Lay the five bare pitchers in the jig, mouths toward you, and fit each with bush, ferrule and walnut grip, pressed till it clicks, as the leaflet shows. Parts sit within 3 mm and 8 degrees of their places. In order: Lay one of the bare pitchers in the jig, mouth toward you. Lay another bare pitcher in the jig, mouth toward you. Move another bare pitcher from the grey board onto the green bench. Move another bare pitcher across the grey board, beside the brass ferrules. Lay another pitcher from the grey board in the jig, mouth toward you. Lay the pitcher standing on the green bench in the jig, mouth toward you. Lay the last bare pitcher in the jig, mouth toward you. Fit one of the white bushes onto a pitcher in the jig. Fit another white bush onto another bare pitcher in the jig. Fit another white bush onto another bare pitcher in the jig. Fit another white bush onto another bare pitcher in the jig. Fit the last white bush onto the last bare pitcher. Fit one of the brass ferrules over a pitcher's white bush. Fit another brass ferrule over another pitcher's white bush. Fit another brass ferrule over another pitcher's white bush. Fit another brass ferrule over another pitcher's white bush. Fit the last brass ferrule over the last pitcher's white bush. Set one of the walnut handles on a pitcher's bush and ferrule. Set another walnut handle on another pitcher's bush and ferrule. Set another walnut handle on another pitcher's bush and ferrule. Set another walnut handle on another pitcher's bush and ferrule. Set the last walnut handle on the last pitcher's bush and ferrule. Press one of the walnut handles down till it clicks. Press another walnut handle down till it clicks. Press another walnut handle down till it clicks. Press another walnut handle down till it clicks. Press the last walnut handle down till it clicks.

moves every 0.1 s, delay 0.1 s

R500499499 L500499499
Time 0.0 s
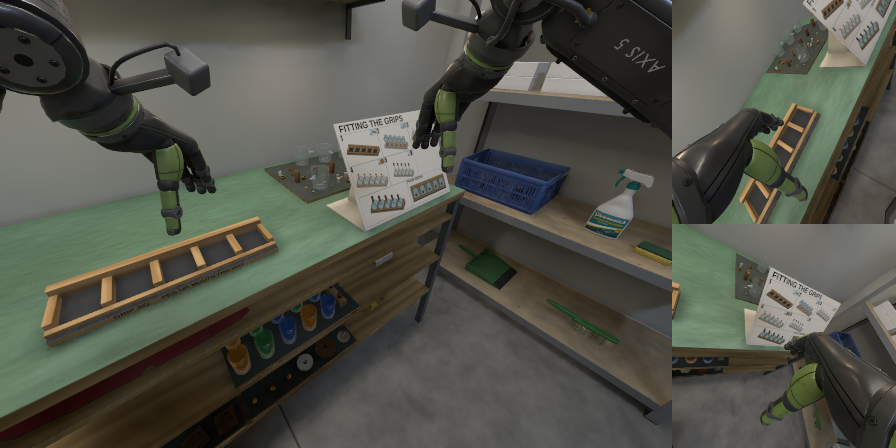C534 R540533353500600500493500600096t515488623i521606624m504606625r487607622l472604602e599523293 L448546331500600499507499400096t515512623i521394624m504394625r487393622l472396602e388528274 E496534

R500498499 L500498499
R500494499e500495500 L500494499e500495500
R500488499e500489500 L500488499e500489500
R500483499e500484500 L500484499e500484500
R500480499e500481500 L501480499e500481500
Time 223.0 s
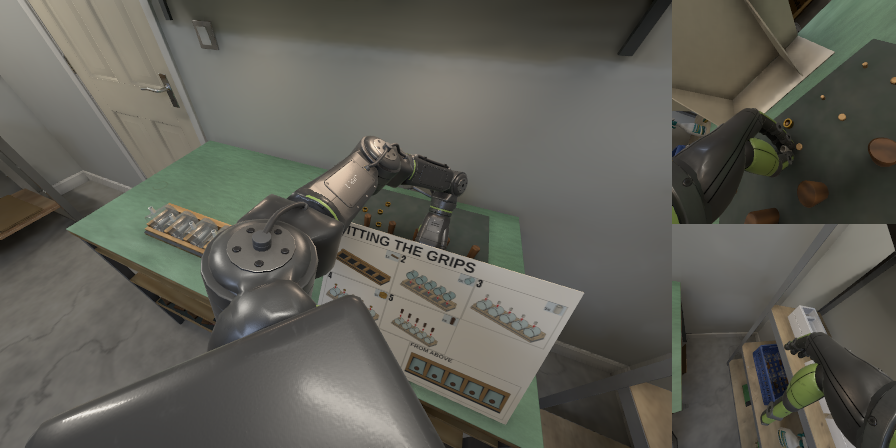C546 R631529237500600500591500542096t515488623i521606624m504606625r487607622l472604602e595518161 L561648361500600500544500590002t515462624i524447625m506442625r490460559l479460554e516566353 E566546

L499462498i499502499l500499498
L497451499t500492498r499499499e488474508
L490446502500499497500l500499499e475470511
L478448506500498493500t500493497r500498499e458475514
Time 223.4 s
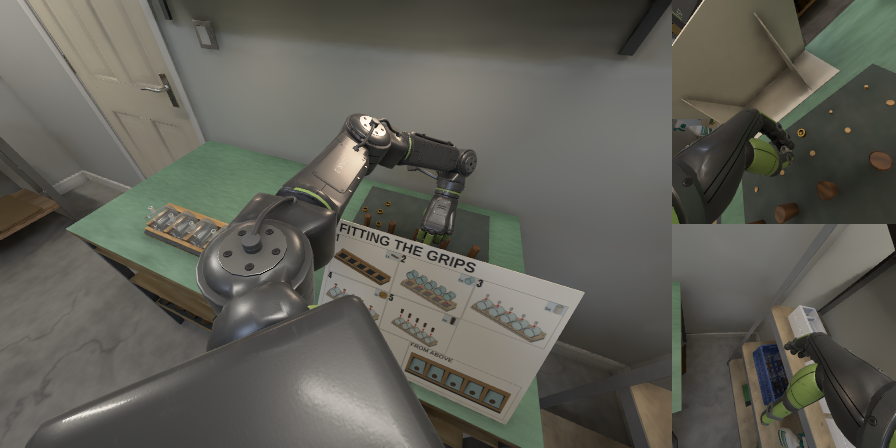C546 R631529237500600500591501542096t515488623i521606624m504606625r487607622l472604602e595518161 L559628362503600500544499590003t515462624i524447625m506442625r490459557l478459552e508555358 E566546

L460464512501496487500l500499499e431483514
L444483515501493482500
L437492515500492480500t500493498
L436494513500492480500i499502500r499499500
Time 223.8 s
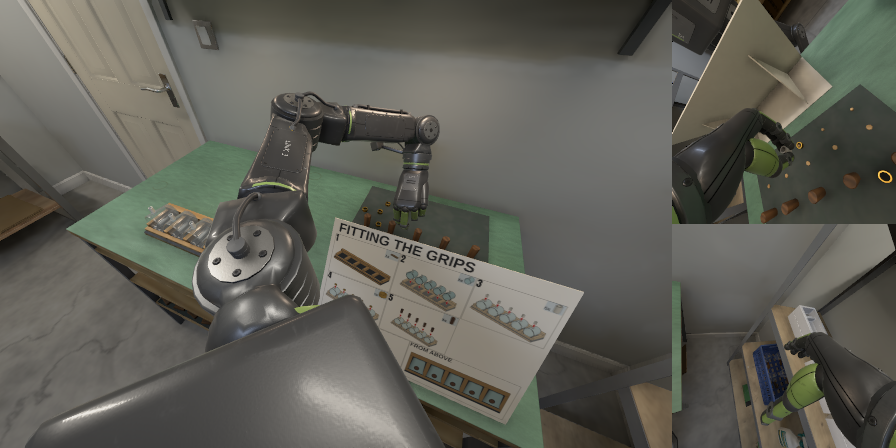C546 R631529237500600500591500542096t515488623i521606624m504606625r487607622l472604602e595518160 L539618368527596503534487593003t515463624i524447625m506443625r490457556l478458551e472552361 E566546

L436496509499492483500
L437496504498492486500m500505498
L438496500497492490500e438516465
L438496498496491494500
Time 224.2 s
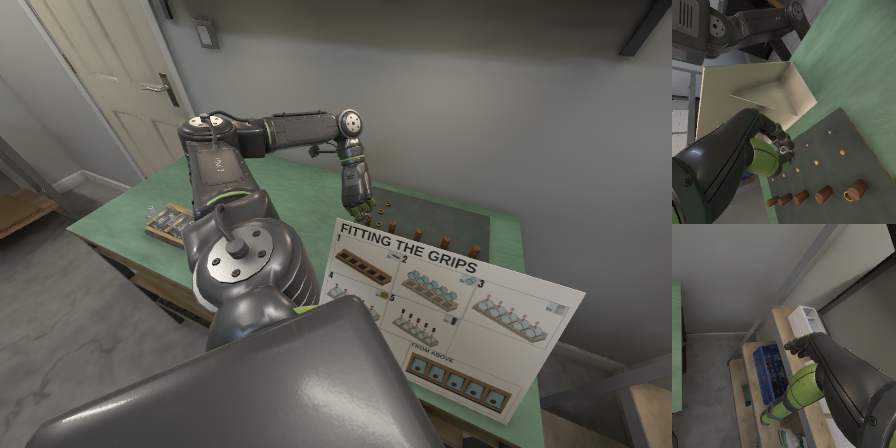C546 R631529237500600500591500542096t515488623i521606624m504606625r487607622l472604602e596518161 L512616371547588506518483597003t515463624i523447625m506442625r490457556l478458551e439559348 E566546

L438496496495491497500
L438496494494491499500
L439496493494490502500
L440496492494490505500e475502469
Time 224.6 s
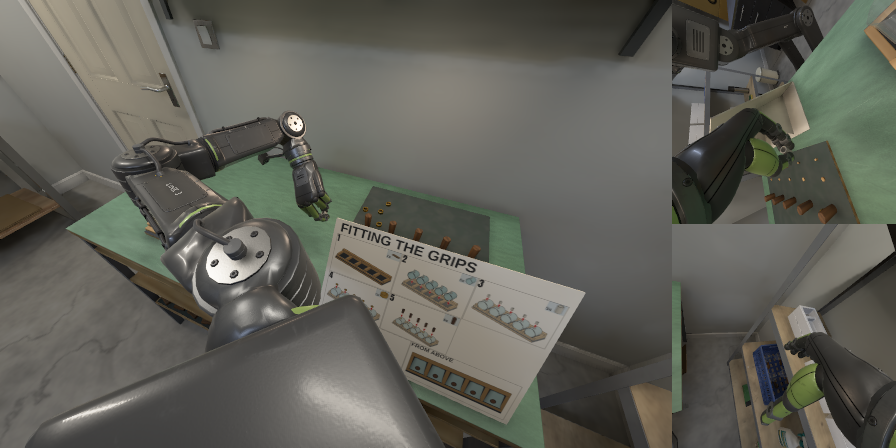C546 R631529238500600500591500542096t515488623i521606624m504606625r487607622l472604602e596518161 L485614368549587507503491599003t515463624i523447625m507442625r490457556l478458551e422562332 E566546

L440496490494490508500
L441497490494489511500
L443497490494488515500e487475482
Re500500500 L446497489494488519500e491463487
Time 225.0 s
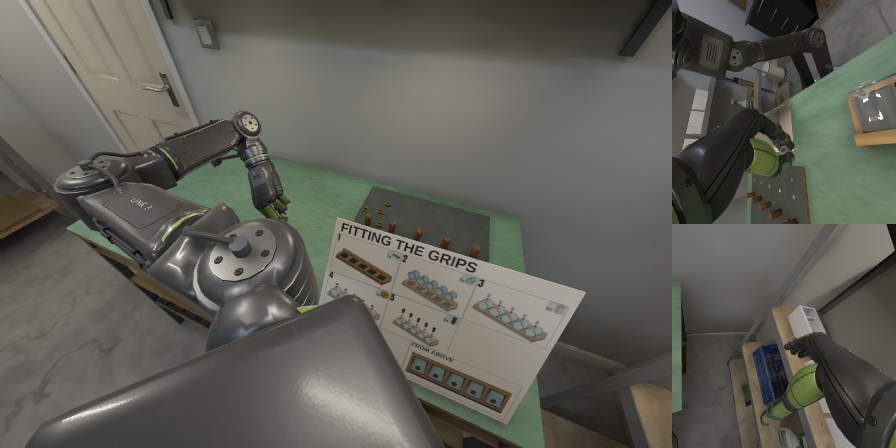C546 R631529238500600500591500542096t515488623i521606624m504606625r487607622l472604602e596518161 L459613364534594506487499599003t515463624i523447625m507442625r490457556l478458551e415557321 E566546

L452497489494489520500e496464491
L458498490495490518500e498472492
L466499492496492514500e501476496
L473500493497494511500e502480498
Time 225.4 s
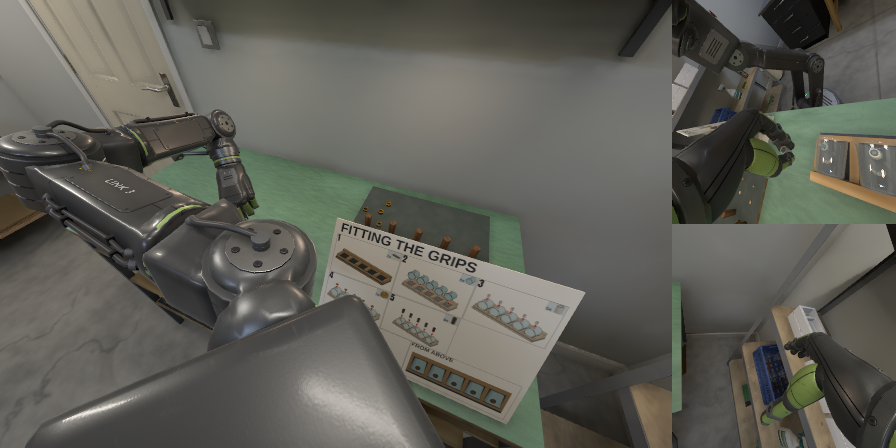C546 R631529238500600500591500542096t515488623i521606624m504606625r487607622l472604602e596518161 L438613360508600501472501596003t515463624i523447625m507442625r490457556l478458551e413544317 E566546

L484503495499496508500
L493506497500498504500
L498506499
L499503499500500501500
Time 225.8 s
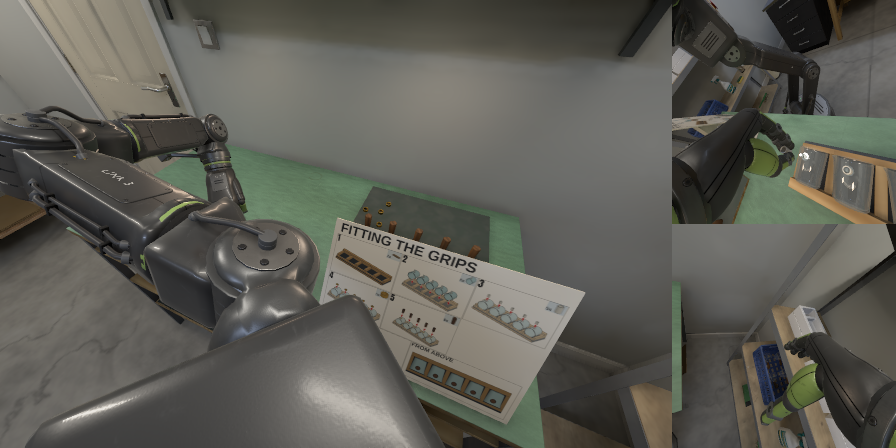C546 R631529238500600500591500542096t515488623i521606624m504606625r487607622l472604602e596518161 L433615359500600500468500595003t515463624i523447625m507442625r490457556l478458551e414542317 E566546

hold
L501499499
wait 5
L502499499
hold
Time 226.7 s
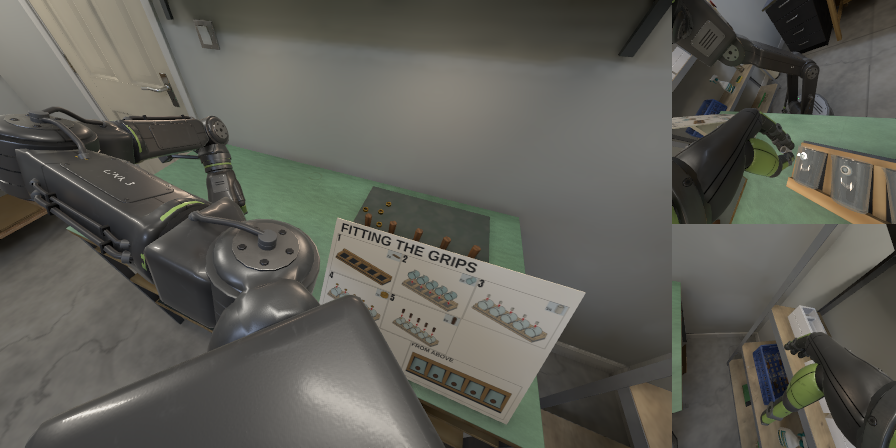C546 R631529238500600500591500542096t515488623i521606624m504606625r487607622l472604602e596518161 L433616359500600500468500595003t515463624i523447625m507442625r490457556l478458551e414542317 E566546

hold
hold
L501504500497500499500
L501509500495500499500
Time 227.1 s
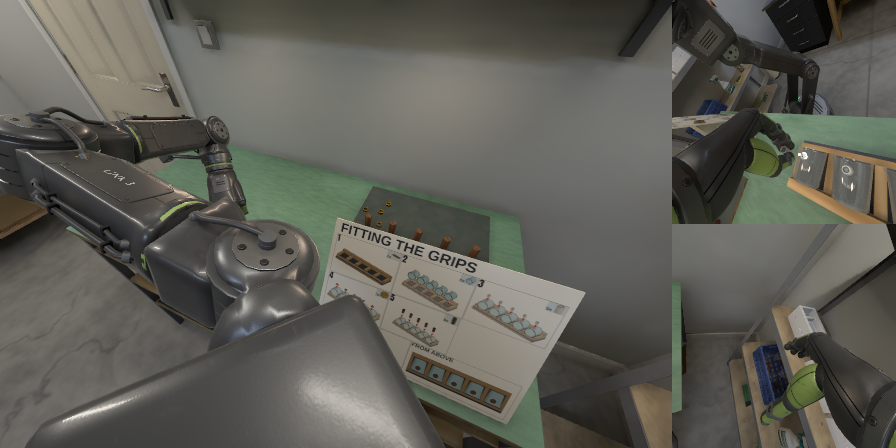C546 R631529238500600500591500542096t515488623i521606624m504606625r487607622l472604602e596518161 L434616359500600498468502595003t515463624i523447625m507442625r490457556l478458551e414542319 E566546

L500511500496500499500
L500510499498500499500
L501508499499500500500
L500507499
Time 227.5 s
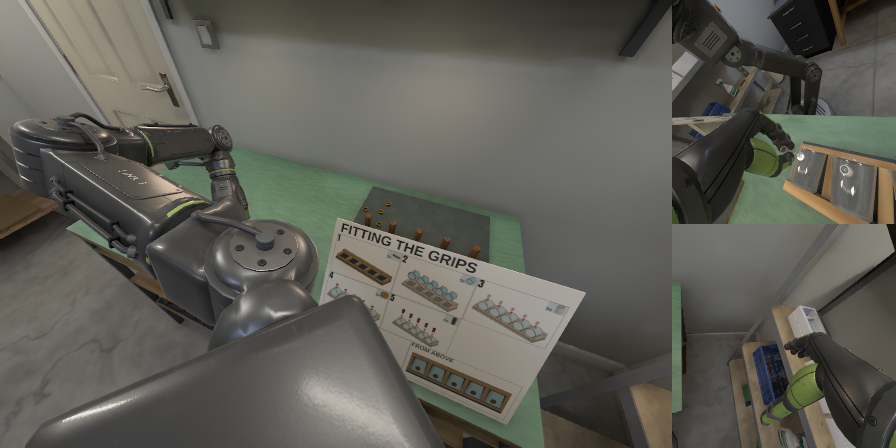C546 R631529238500600500591500542096t515488623i521606624m504606625r487607622l472604602e596518161 L434621359501600494468506595003t515463624i523447625m507442625r490457556l478458551e415545321 E566546

hold
hold
L501499499
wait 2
L500499499
L499501500
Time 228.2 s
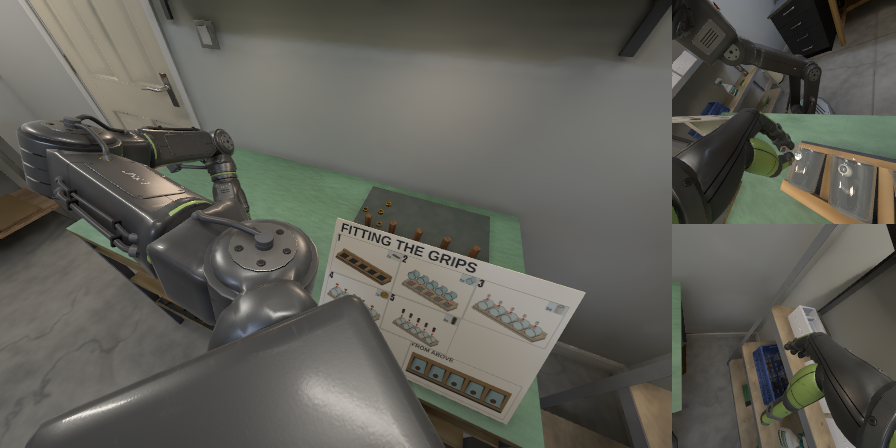C546 R631529238500600500591500542096t515488623i521606624m504606625r487607622l472604602e596518161 L434623359501600494468506595003t515463624i523447625m507442625r490457556l478458551e416545322 E566546

L498503500
L499503500
L500502499
L502501498
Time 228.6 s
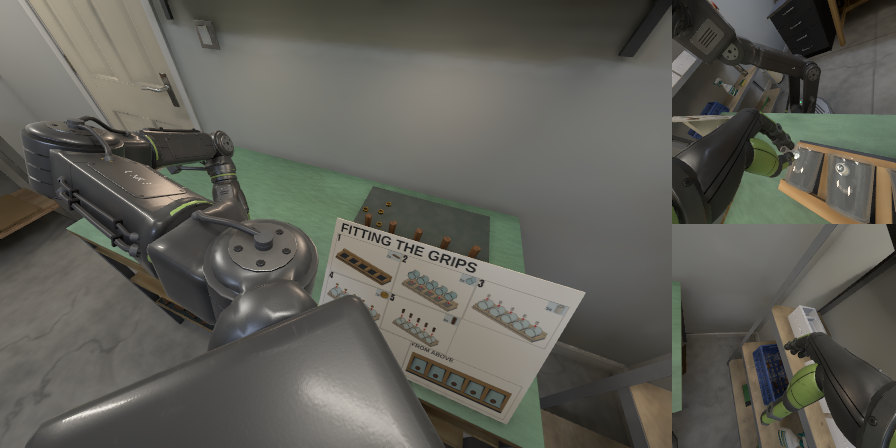C546 R631529238500600500591500542096t515488623i521606624m504606625r487607622l472604602e596518161 L433624359501600494468506595003t515463624i523447625m507442625r490457556l478458551e416546322 E566546

L502501498
L501502498
L501502499
L501503499
